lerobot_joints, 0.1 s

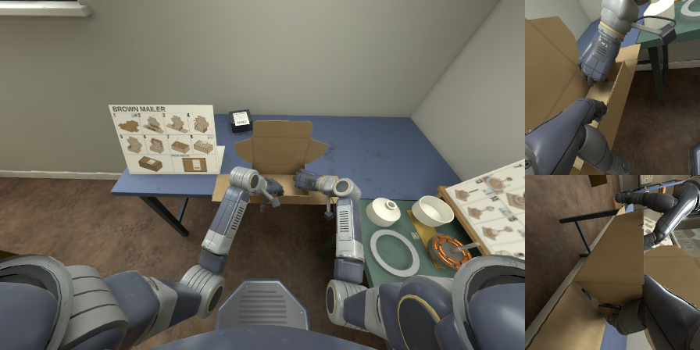R joints 5 10 6 87 45 -63 -116, 553 -173 803, 69 -8 -72, 16 99 3, 0, tips 6 36 124, 21 46 124, 5 49 123, -12 49 122, -29 50 110. L joints -39 20 16 89 10 -81 -21, 442 -36 809, -12 2 -99, -69 72 10, 82, tips 15 3 125, 21 -97 125, 4 -92 125, -12 -99 122, -27 -99 105. Torso joints 579. Base. Head 0 53. Camera 104 -1 1433, 61 0 -79, 0 -100 0
{"right_j1.pos": 5.4, "right_j2.pos": 10.3, "right_j3.pos": 5.8, "right_j4.pos": 86.8, "right_j5.pos": 45.3, "right_j6.pos": -62.6, "right_j7.pos": -116.1, "right_grip.pos": 0, "right_thumb_x.pos": 5.9, "right_thumb_y.pos": 35.8, "right_thumb_z.pos": 123.8, "right_index_x.pos": 21.3, "right_index_y.pos": 46.4, "right_index_z.pos": 124.3, "right_middle_x.pos": 5.1, "right_middle_y.pos": 48.7, "right_middle_z.pos": 122.7, "right_ring_x.pos": -12.3, "right_ring_y.pos": 49.1, "right_ring_z.pos": 122.2, "right_little_x.pos": -28.5, "right_little_y.pos": 49.6, "right_little_z.pos": 109.7, "left_j1.pos": -38.8, "left_j2.pos": 19.9, "left_j3.pos": 16.3, "left_j4.pos": 89.4, "left_j5.pos": 10.1, "left_j6.pos": -81.2, "left_j7.pos": -21.5, "left_grip.pos": 86, "left_thumb_x.pos": 15.1, "left_thumb_y.pos": 2.6, "left_thumb_z.pos": 124.7, "left_index_x.pos": 21.0, "left_index_y.pos": -97.1, "left_index_z.pos": 125.3, "left_middle_x.pos": 4.3, "left_middle_y.pos": -92.1, "left_middle_z.pos": 125.4, "left_ring_x.pos": -12.4, "left_ring_y.pos": -98.8, "left_ring_z.pos": 122.0, "left_little_x.pos": -27.5, "left_little_y.pos": -98.8, "left_little_z.pos": 105.2, "t1.pos": 579.1, "forward.pos": 0.0, "left.pos": 0.0, "turn_left.pos": 0.0, "pan.pos": 0.1, "tilt.pos": 52.6}

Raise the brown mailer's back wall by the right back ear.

{"right_j1.pos": 5.3, "right_j2.pos": 10.8, "right_j3.pos": 5.7, "right_j4.pos": 84.3, "right_j5.pos": 45.4, "right_j6.pos": -62.3, "right_j7.pos": -116.6, "right_grip.pos": 0, "right_thumb_x.pos": 18.9, "right_thumb_y.pos": 74.2, "right_thumb_z.pos": 105.0, "right_index_x.pos": 18.4, "right_index_y.pos": 29.9, "right_index_z.pos": 115.5, "right_middle_x.pos": 4.8, "right_middle_y.pos": 44.8, "right_middle_z.pos": 120.5, "right_ring_x.pos": -11.3, "right_ring_y.pos": 43.5, "right_ring_z.pos": 119.9, "right_little_x.pos": -27.2, "right_little_y.pos": 48.0, "right_little_z.pos": 109.2, "left_j1.pos": -39.0, "left_j2.pos": 20.5, "left_j3.pos": 16.1, "left_j4.pos": 88.5, "left_j5.pos": 9.7, "left_j6.pos": -81.7, "left_j7.pos": -21.0, "left_grip.pos": 81, "left_thumb_x.pos": 15.1, "left_thumb_y.pos": -3.4, "left_thumb_z.pos": 125.7, "left_index_x.pos": 21.0, "left_index_y.pos": -95.1, "left_index_z.pos": 126.3, "left_middle_x.pos": 4.3, "left_middle_y.pos": -89.1, "left_middle_z.pos": 125.4, "left_ring_x.pos": -12.4, "left_ring_y.pos": -91.8, "left_ring_z.pos": 122.0, "left_little_x.pos": -27.5, "left_little_y.pos": -92.8, "left_little_z.pos": 108.2, "t1.pos": 578.5, "forward.pos": 0.0, "left.pos": 0.1, "turn_left.pos": 0.0, "pan.pos": 0.1, "tilt.pos": 52.6}
